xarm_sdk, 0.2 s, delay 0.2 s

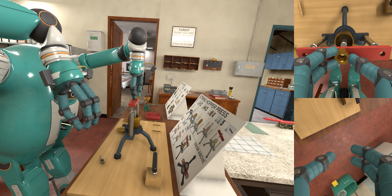R 392 -315 252, 43 -8 -90, 85 -30 43, 25, tips 0 -22 145, 12 21 146, -12 21 147. L 465 -22 268, 1 6 -100, -8 -100 -6, 16, tips 0 17 144, 12 -17 147, -12 -15 146. Base. Camera 563 -615 395, -8 97 -22, 99 9 7
right.set_servo_cartesian([391.9, -314.5, 252.2, 154.4, -3.3, 72.0])
right.set_gripper_position(172)
right.move_thumb(0.0, -21.7, 145.1)
right.move_index(11.5, 20.9, 146.4)
right.move_middle(-11.5, 20.7, 146.9)
left.set_servo_cartesian([464.9, -22.4, 268.2, -176.7, -0.1, -4.4])
left.set_gripper_position(106)
left.move_thumb(0.0, 17.0, 144.3)
left.move_index(11.5, -16.5, 146.7)
left.move_middle(-11.5, -15.1, 145.7)
base.move(0.0, 0.0, 0.0)

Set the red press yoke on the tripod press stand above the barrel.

right.set_servo_cartesian([391.7, -314.2, 252.4, 154.4, -3.3, 72.0])
right.move_thumb(0.0, -21.9, 145.1)
right.move_index(11.5, 21.1, 146.4)
right.move_middle(-11.5, 20.8, 146.8)
left.set_servo_cartesian([464.8, -22.0, 258.0, -176.8, -0.3, -4.7])
left.set_gripper_position(9)
left.move_thumb(0.0, 1.3, 137.1)
left.move_index(11.5, -1.2, 140.4)
left.move_middle(-11.5, -4.6, 141.6)
base.move(-0.1, 0.1, 0.0)
